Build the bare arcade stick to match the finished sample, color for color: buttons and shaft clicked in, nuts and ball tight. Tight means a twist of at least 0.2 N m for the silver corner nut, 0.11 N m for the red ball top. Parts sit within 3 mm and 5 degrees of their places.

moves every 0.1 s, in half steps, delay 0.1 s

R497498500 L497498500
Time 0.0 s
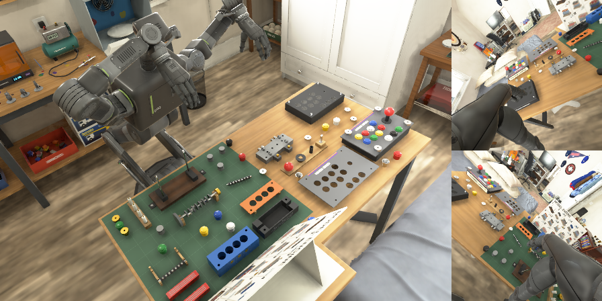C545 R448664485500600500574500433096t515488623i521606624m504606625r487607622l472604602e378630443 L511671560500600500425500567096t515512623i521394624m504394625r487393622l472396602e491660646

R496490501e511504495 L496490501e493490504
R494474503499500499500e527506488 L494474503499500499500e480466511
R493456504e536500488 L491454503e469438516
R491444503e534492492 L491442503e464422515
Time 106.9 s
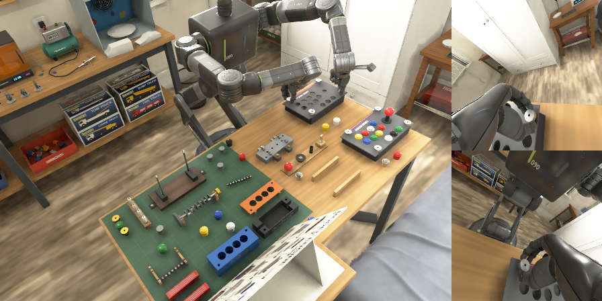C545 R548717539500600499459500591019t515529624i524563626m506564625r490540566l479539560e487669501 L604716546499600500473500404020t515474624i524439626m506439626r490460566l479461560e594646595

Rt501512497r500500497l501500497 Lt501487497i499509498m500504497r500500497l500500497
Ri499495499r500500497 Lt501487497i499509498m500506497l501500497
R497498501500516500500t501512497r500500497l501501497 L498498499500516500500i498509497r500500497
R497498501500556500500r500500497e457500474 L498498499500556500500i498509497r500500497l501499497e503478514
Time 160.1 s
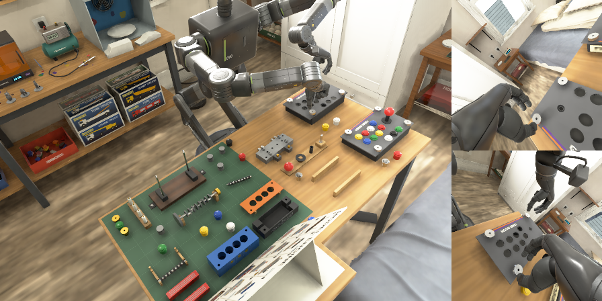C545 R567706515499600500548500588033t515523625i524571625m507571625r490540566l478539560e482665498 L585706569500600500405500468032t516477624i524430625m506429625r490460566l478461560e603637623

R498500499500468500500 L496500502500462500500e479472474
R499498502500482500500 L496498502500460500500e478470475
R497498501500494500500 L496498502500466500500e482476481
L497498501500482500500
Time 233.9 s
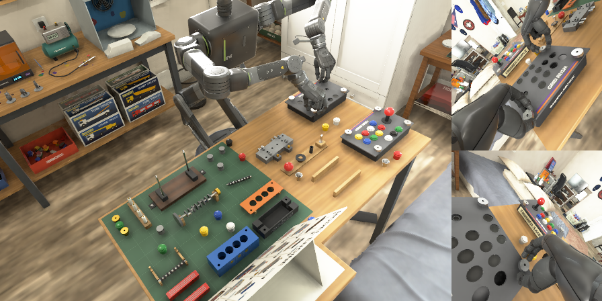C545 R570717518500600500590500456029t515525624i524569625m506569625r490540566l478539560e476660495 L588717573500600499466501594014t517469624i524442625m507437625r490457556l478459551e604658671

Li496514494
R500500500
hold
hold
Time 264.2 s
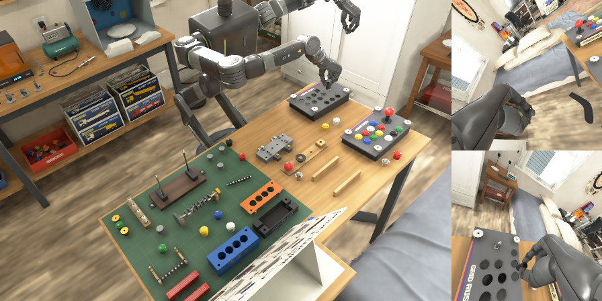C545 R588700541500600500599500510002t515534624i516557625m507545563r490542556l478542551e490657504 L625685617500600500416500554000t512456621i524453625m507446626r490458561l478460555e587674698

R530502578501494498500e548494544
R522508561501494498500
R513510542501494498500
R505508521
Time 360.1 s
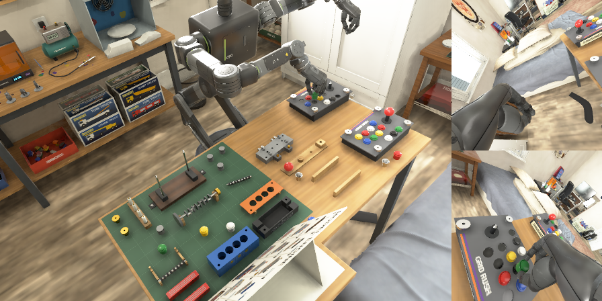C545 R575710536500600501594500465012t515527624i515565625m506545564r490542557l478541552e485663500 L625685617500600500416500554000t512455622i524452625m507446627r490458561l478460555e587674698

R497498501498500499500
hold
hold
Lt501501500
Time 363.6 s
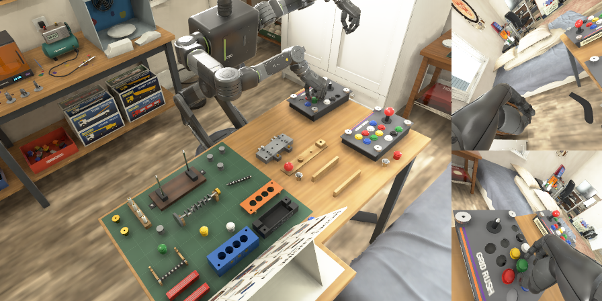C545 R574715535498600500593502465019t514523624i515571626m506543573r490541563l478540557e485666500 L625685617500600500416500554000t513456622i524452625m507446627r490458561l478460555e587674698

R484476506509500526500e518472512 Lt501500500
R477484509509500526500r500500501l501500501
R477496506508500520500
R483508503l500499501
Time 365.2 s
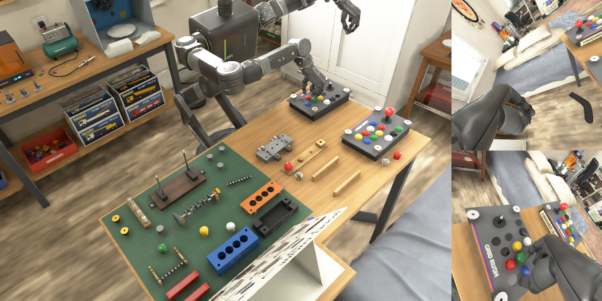C545 R569711537478597508591523466020t514523624i515573626m506543574r490541566l478539560e488661501 L625685617500600500416500554000t513456622i524452625m507446626r490458561l478460555e587674698

Ri500499499
Lt500499500
R499498502
hold
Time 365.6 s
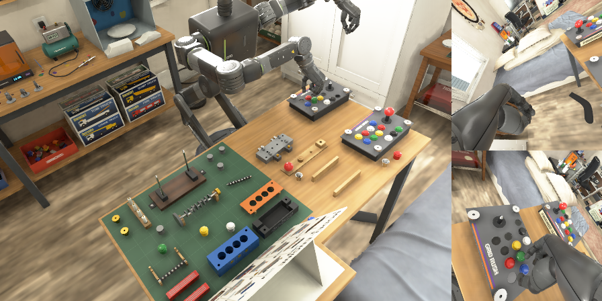C545 R569709537477597508591524465019t514523624i515571626m506543574r490541566l478539560e488660502 L625685617500600500416500554000t512456622i524452625m507446627r490458561l478460555e587674698

hold
hold
B501496500
Lt501500500 B503489500
R495498497 B505480500
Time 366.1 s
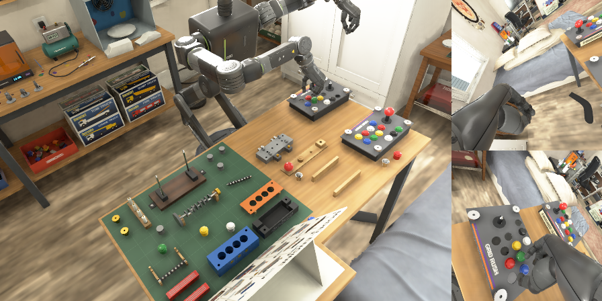C545 R569709537477597508591524465019t514523624i515571626m506543574r490541566l478539560e488660501 L625685617500600499416500554000t512456622i524452625m507446627r490458561l478460555e586674697

B507471500
B509464500
B510457500
B512451500
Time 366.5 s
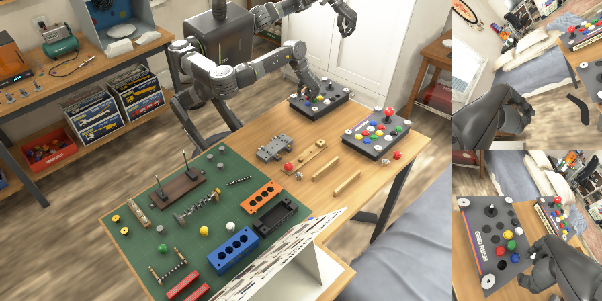C545 R561709527477597508591524466019t514523624i515571626m506543574r490541566l478539560e480660491 L617685607500600500416500554000t512456622i524452625m507446627r490458561l478460555e580674687

B513445500
B514441500
B515437500
B516435500
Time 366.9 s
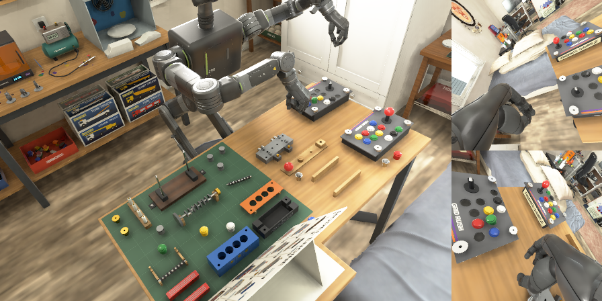C545 R547709508477597508591524466019t514523624i515571626m506543574r490541566l478539560e466660472 L603685588500600500416500554000t512456622i524452625m507446627r490458561l478460555e565674668

B516433500
B517431500
B517431500
B516434500
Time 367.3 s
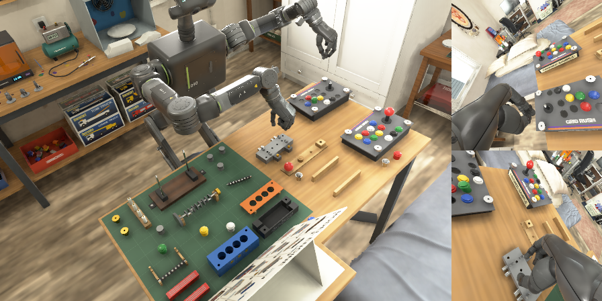C545 R529709484477597508591524466019t514523624i515571626m506543574r490541566l478539560e448660448 L585685564500600499416500554000t512456622i524452625m507446627r490458561l478460555e547674644

B516436500
B515440500
B514444500
B512450500
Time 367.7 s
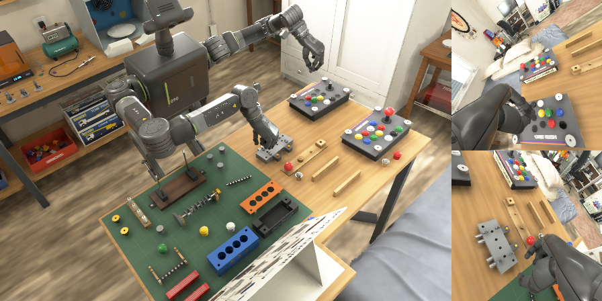C545 R512709461477597508591524466019t514523624i515571626m506543574r490541566l478539560e431660425 L568685541500600500416500554000t512456622i524452625m507446627r490458561l478460555e529674621

B510456500
B509462500
B508469501
B506478500
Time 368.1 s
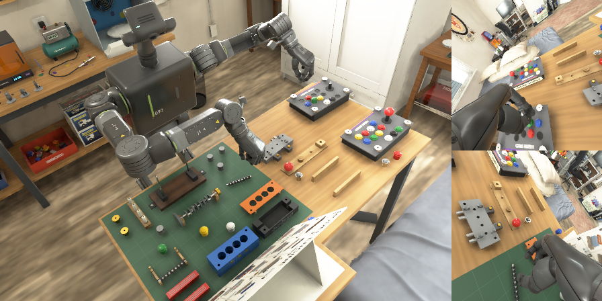C545 R499709444477597508591524466019t514523624i515571626m506543574r490541566l478539560e419660409 L555685525500600500416500554000t512456622i524452625m507446627r490458561l478460555e517675605

B503486500
hold
hold
hold
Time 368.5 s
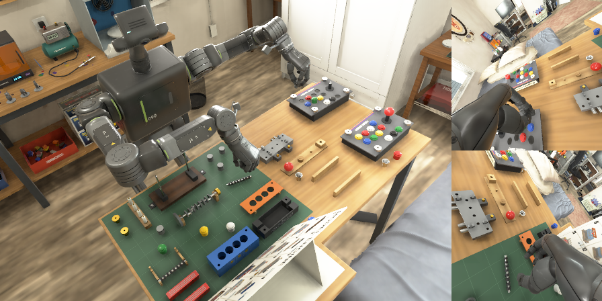C545 R495709438478597508591524466019t514523624i515571626m506543574r490541566l478539560e415660403 L551685519500600500416500554000t512456622i524452625m507446627r490458561l478460555e513675599

hold
hold
hold
hold
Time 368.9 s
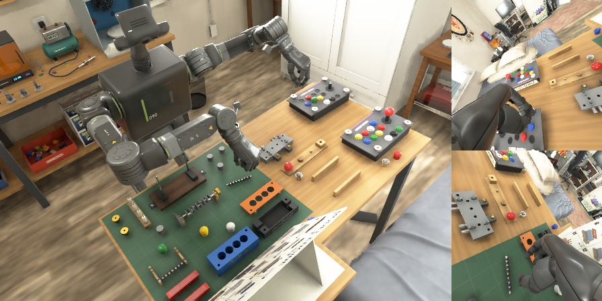C545 R495709439477597508591524466019t514523624i515571626m506543574r490541566l478539560e415660403 L551685519500600500416500554000t512456622i524452625m507446627r490458561l478460555e513674599

hold
Lm500502499
Lt500505501i501494502m499504497
Lt499521504i502479504m498512485
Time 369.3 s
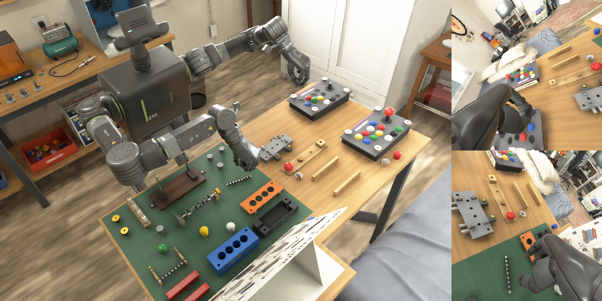C545 R495709439477597508591524466019t514523624i515571626m506543574r490541566l478539560e415660403 L551685519500600500416500554000t512456622i524452625m507446627r490458561l478460555e513674599

Lt497536503i498459503m498515468r500500502l501500501
Lt500541500i495454498m499507459r500502503l501501503
Lt502535497i493468497m501498467r500502504l501501504
Lt503521497i495481495m502495482r500501503
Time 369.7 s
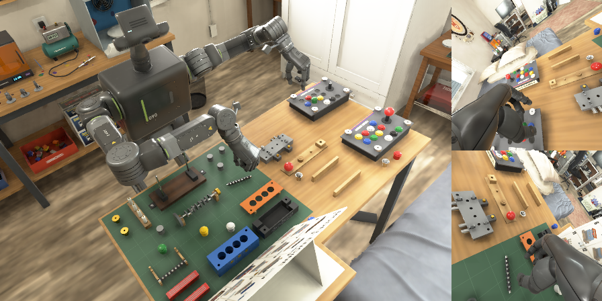C545 R495709439477597508591524466019t514523624i515571626m506543574r490541566l478539560e415660403 L551685519500600500416500554036t511489625i523415629m504461593r490459563l479460556e513674599

Lt501511498i495489496r500500502l500500502
Lt501505499
Lm500500499
L497498493t501489501i500502500
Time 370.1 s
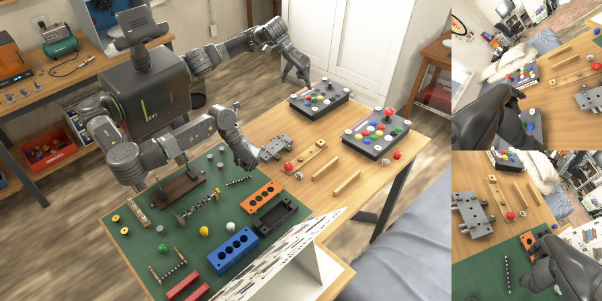C545 R495709439477597508591524466019t514523624i515571626m506543574r490541566l478539560e415660403 L551685519500600500416500554068t514511622i516400625m506456575r490460566l479461560e513674599

L495504472500504500500t501483502i500508500
L495510446500506500500t501482502i500509500
L495516422500506500500t500485501
L496520406500506500500t500489500i499508499
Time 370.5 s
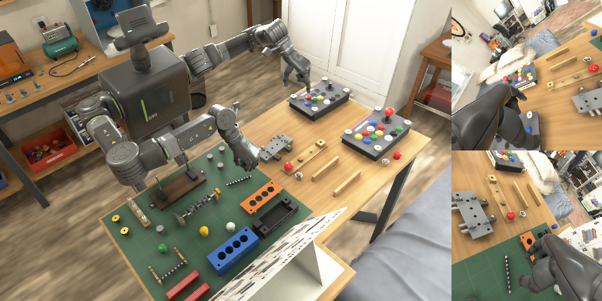C545 R495709439477597508591524466019t514523624i515571626m506543574r490541566l478539560e415660403 L551686514500600500417500556049t515496624i516408626m506456575r490460566l479461560e515671597

L494522397500506500500t500492500i499510500
L494522397498508499500t500491500i500511500
L493522396498508499500i500511500
L494522397498506499500t501498499i501505499e536454421
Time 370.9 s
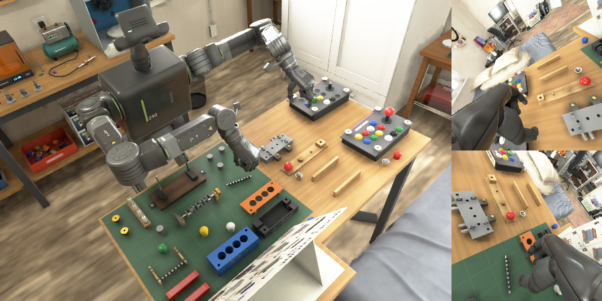C545 R495709439477597508591524466019t514523624i515571626m506543574r490541566l478539560e415660403 L550691494500600500420500560031t515484625i515419626m506456574r490460566l479461560e524661585

L494522395498506499500t500503500i500501500e534456410
L494522397498506499500t500499500i500503500e528462408
L494522397498506499500t501488498i501513498m500500498r500500499l500500499e523466405
L496520396498506499500t500499500i500501500m500500499e520478402
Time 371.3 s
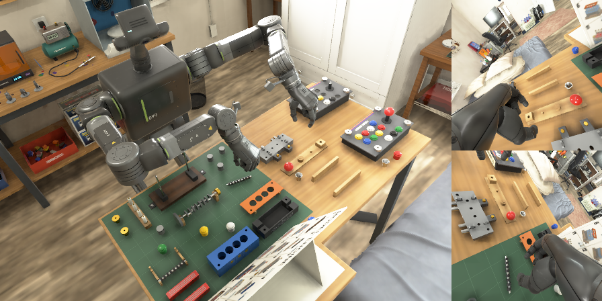C545 R495709439477597508591524466019t514523624i515571626m506543574r490541566l478539560e415660403 L550696472500600500423499564026t515482624i515425625m506456574r490460566l479461560e531652568

L496520396498508499500t500501500i500499500m500500501r500500501l501500500e515486399
L494522397498508499500t499504501i499496501m500500501r500500501l500500501e509490400
L494522397499506497500e503490399
L496520396499506497500
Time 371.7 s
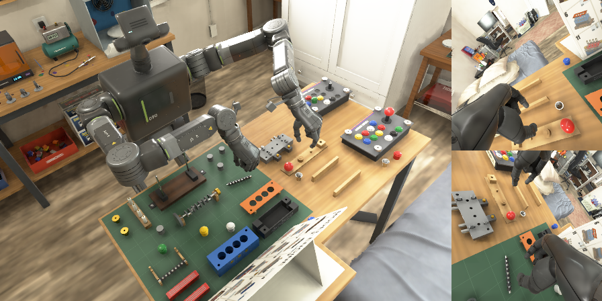C545 R495709439477597508591524466019t514523624i515571626m506543574r490541566l478539560e415660403 L549701451499600500426499568022t515479624i515428625m506457574r490460566l479461559e534648547

L496522396498506499500
L496522396498506499500
L496520396498506499500
L496520398498508499500
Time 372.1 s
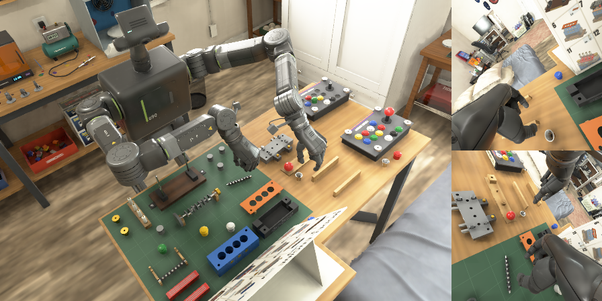C545 R495709439477597508591524466019t514523624i515571626m506543574r490541566l478539560e415660404 L548707430500600501429499571022t515479624i515428626m506457574r490460566l478461560e533648526

L496520398498508499500e468522397
L496520398498506499500e460524398
L495516407498506499500
L497514423498506499500
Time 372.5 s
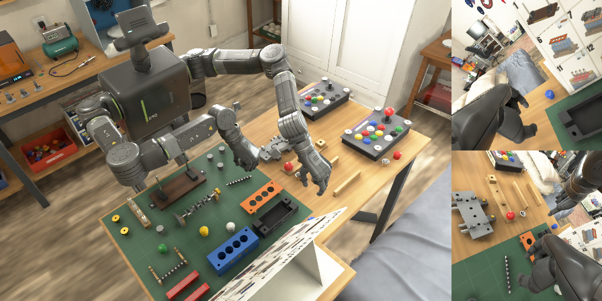C545 R495709439477597508591524466019t514523624i515571626m506543574r490541566l478539560e415660404 L548712409500600501433499574022t515479624i515428626m506457574r490460566l478461560e527653506

L499508444498506499500
L500504464499506497500
L500500483
R497498501
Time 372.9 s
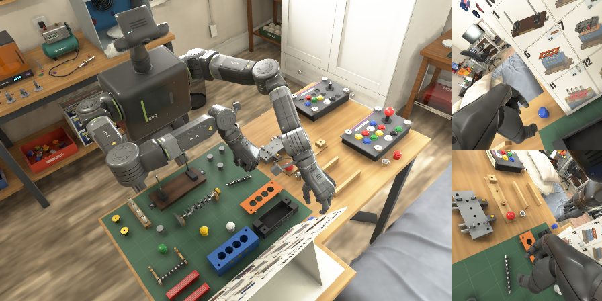C545 R495709439477597508591524466019t514523624i515571626m506543574r490541566l478539560e415660404 L547715396500600501436499577022t515479624i515428626m506457574r490460566l478461560e520658493

hold
hold
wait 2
L491498492497500501500
L485498483
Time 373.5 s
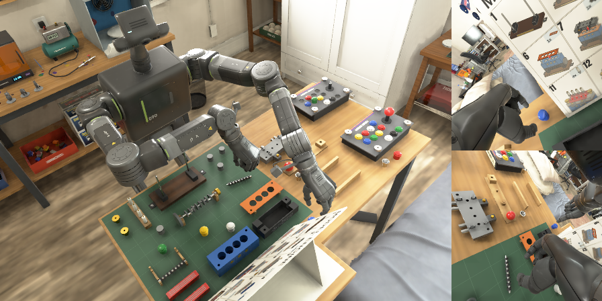C545 R495709439477597508591524466019t514523624i515571626m506543574r490541566l478539560e415660403 L547715395500600501437500577022t515479624i515428626m506457574r490460566l478461560e519658492

L486498485
hold
hold
hold
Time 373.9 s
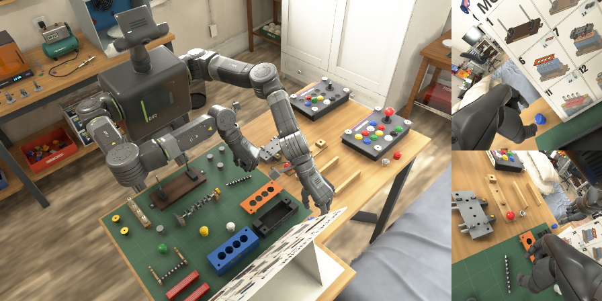C545 R495709439477597508591524466019t514523624i515571626m506543574r490541566l478539560e415660403 L546715392500600500437500578022t515479624i515428626m506457574r490460566l478461560e518659490

hold
L497508501
L496522499
L496536499
L497540501
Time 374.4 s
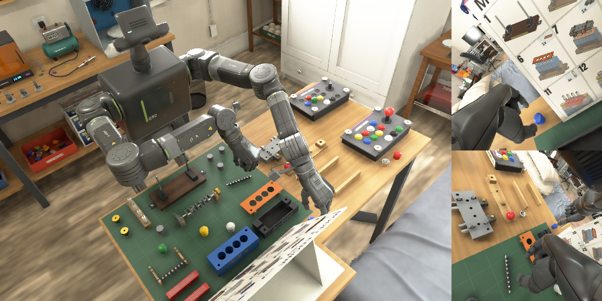C545 R495709439477597508591524466019t514523624i515571626m506543574r490541566l478539560e415660403 L545717392500600500437500578022t515479624i515428626m506457574r490460566l478461560e518660490

L497536501
L496528502
L496518502
L498510503
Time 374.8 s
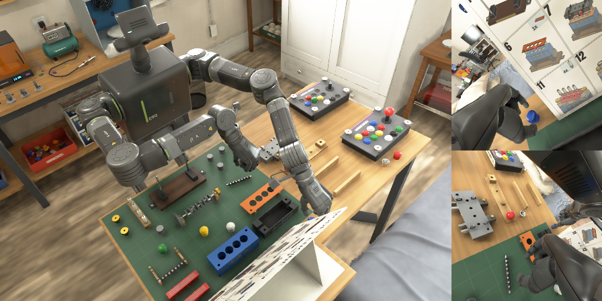C545 R495709439477597508591524466019t514523624i515571626m506543574r490541566l478539560e415660403 L545725392500600500437500577022t515479624i515428626m506457574r490460566l478461560e517664489

L499502502
hold
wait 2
Lt500494500i500506500
hold
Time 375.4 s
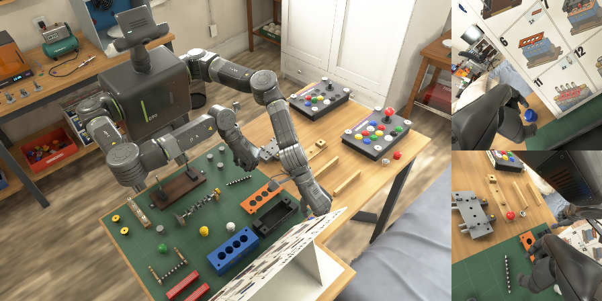C545 R495709439477597508591524466019t514523624i515571626m506543574r490541566l478539560e415660403 L545726392500600499437500577022t515479624i515428626m506457574r490460566l478461560e517665489

Lt500494500i500506500
Lt500495500i500506500
Lt500498500i500506500
Lt500497499i500505499r500500499l501500499
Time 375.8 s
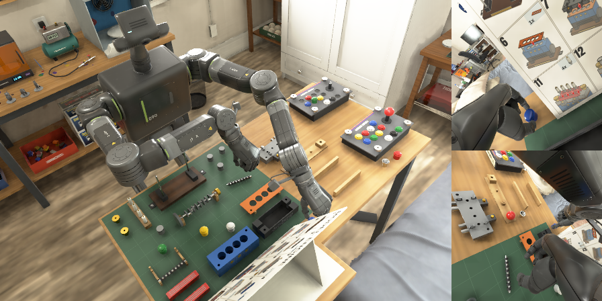C545 R495709439477597508591524466019t514523624i515571626m506543574r490541566l478539560e415660403 L545726392500600499437500577013t515473625i515433626m506457574r490460566l478461560e517665489

Lt501493498i501507498m500500497r500500497l501500497
Lt501492498
L498490503t501490498i502508498m500500497r500500497l501500497e497492493
L499476504i501509498m500500497r500500497l500500497
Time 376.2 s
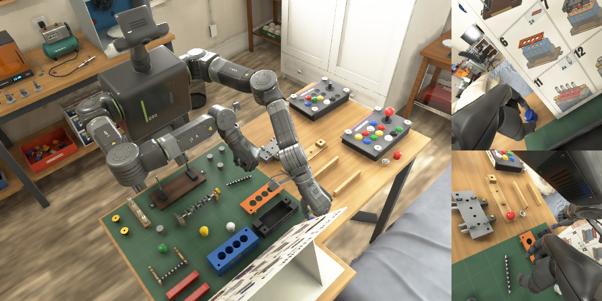C545 R495709439477597508591524466019t514523624i515571626m506543574r490541566l478539560e415660403 L545726392500600499437500577012t515473624i515435626m506456572r490460564l479461557e517665489

L501462520m500500497r500500497
L506456545
L513454567m500500497r500499498l500499498
L518458584
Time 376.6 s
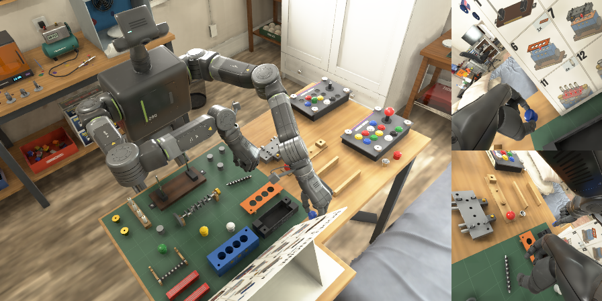C545 R495709439477597508591524466019t514523624i515571626m506543574r490541566l478539560e415660403 L546721396500600499437501577012t515473624i515435626m506456569r490460560l479461555e521660494

L519466593e544470585
L518472594t500491498m500499498r500499498l500499499e537472588
L518478594502500501500
L517480596
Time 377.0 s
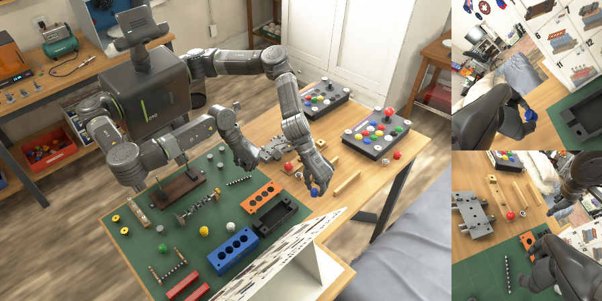C545 R495709439477597508591524466019t514523624i515571626m506543574r490541566l478539560e415660403 L550714414501600499437501577012t515473624i515435626m507456566r490459559l478460553e530653512

L518482594
L518484594
L518484594e510496589
L519486597e505498593
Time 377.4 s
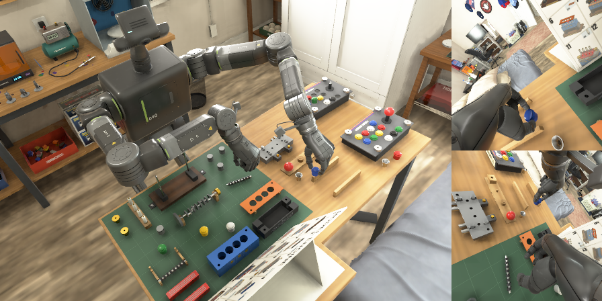C545 R495709439477597508591524466019t514523624i515571626m506543574r490541566l478539560e415660403 L555710433500600499437501577012t515472624i515435626m507455565r490459557l478459552e535652531

L518488594
L518490594
L518488594
L518490594
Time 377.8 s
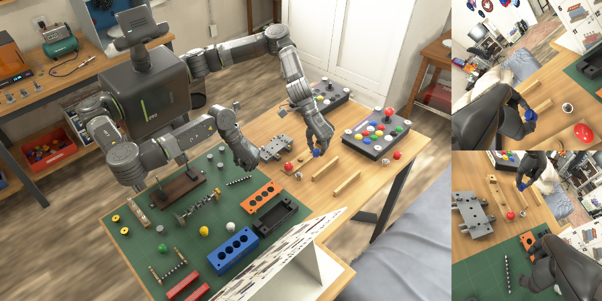C545 R495709439477597508591524466019t514523624i515571626m506543574r490541566l478539560e415660403 L559708453500600499437501577012t515472624i515435626m507455565r490459557l478459552e535653551

L518490594
L520492596
L519492597
L517494596
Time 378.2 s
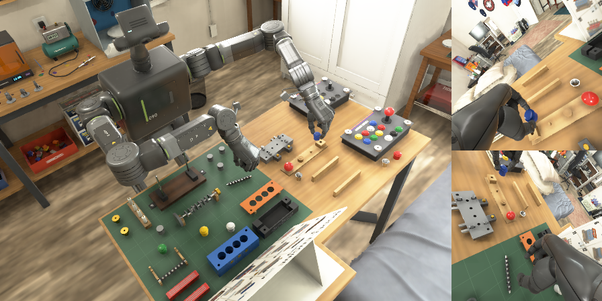C545 R495709439477597508591524466019t514523624i515571626m506543574r490541566l478539560e415660403 L564707472500600499437501577012t515472624i515435626m507455565r490459557l478459552e532657569

L518494594
L520494596
L520494596
L520496596
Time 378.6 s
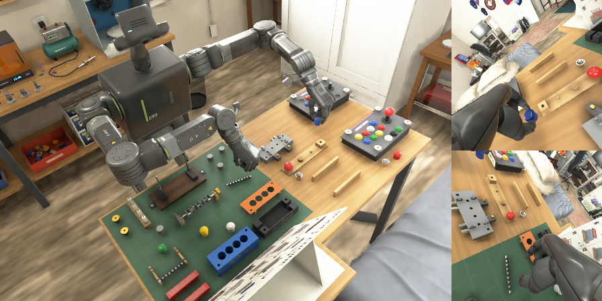C545 R495709439477597508591524466019t514523624i515571626m506543574r490541566l478539560e415660403 L568706492500600500437501577012t515472624i515435626m507455565r490459557l478459552e525663584

L519498597
L518498594e459532547
L518498594e458536541
L520500596
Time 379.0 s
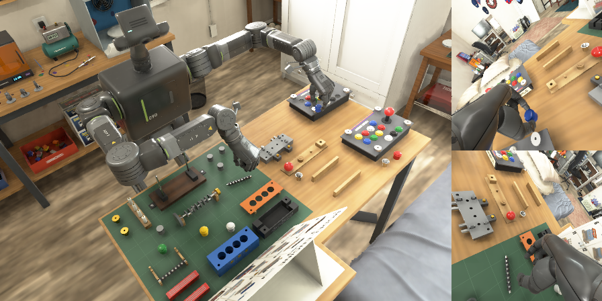C545 R495709439477597508591524466019t514523624i515571626m506543574r490541566l478539560e415660403 L572706511500600499437501577012t515472624i515435626m507455565r490459557l478459552e516669596

L518498594
L519502597
L519504597
L520506596e469526520
